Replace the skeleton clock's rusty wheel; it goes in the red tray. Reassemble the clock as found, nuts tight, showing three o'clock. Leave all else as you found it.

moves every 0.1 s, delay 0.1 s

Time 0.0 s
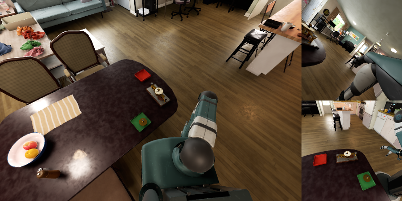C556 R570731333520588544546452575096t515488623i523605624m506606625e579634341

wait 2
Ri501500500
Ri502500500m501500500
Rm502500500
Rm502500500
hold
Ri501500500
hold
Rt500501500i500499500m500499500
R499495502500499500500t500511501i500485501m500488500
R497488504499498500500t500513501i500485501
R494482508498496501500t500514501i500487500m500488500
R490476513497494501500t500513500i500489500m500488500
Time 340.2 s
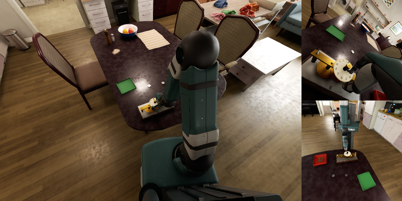C556 R515683364500600500478500598017t515524625i515568625m506543574e529544318

R488500502500497500500
R485500506500496500500
R484500510500496500500
R484501513500497500500i499507501
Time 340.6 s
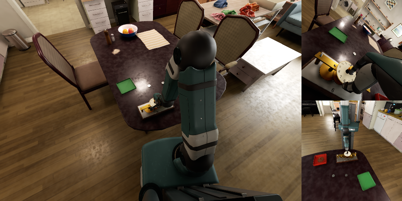C556 R510683365500600500474500597015t515524625i516564624m506543574e527544318

R488500514i499511502
R494500512i498515503
R502500506500501500500
R508500502500502500500i499500500
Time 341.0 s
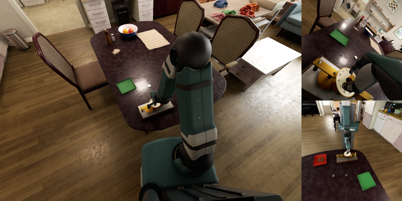C556 R506683369500600500472500596019t515524625i515571625m506543574e525546319

R512500498500503500500i500497500
R515500494500503500500i500496500
R516500491500503500500
R515500488500503500500i501494499
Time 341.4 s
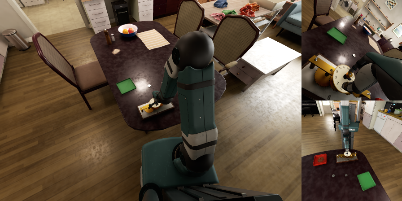C556 R511683369500600500475500597021t515524625i515574626m506543574e527545319

R511500487i501491498
R506500489i501491498
R499500494i500498500
R493500498499498500500i500501501
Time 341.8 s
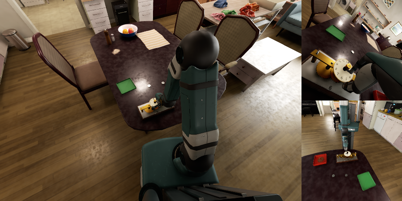C556 R515683364500600501478499598017t515524625i515568625m506543574e529544318

R488500502499497500500
R485500506500496500500i500501500
R483500510500496500500
R483501513500497500500i500507501
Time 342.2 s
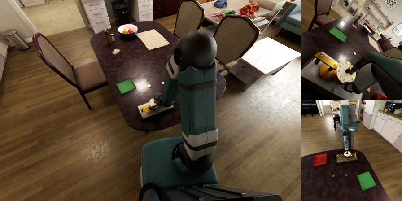C556 R511683365500600500474500597015t515524625i515563624m506543574e527544318

R488501514i499511502
R494500512i498516503
R502500507
R506499503500502500500i500501500
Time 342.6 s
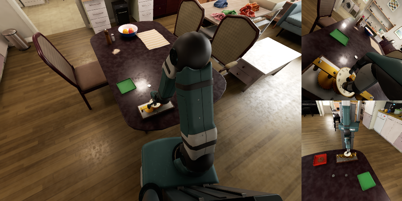C556 R506683369500600500472500596018t515524625i515570625m506543574e525546319

R505500500i500497500
Ri500496500
hold
hold
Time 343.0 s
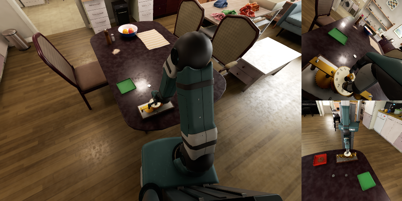C556 R508683370500600500473500596019t515524625i515571626m506543574e526546319

R502500505
R504500510501501500500
R503500508
R501500503500501500500
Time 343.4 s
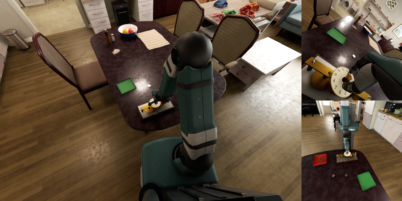C556 R509683372500600500474500597018t515524625i515570626m506543574e526546320

hold
hold
R500492500t500496500i500505500
R500485501
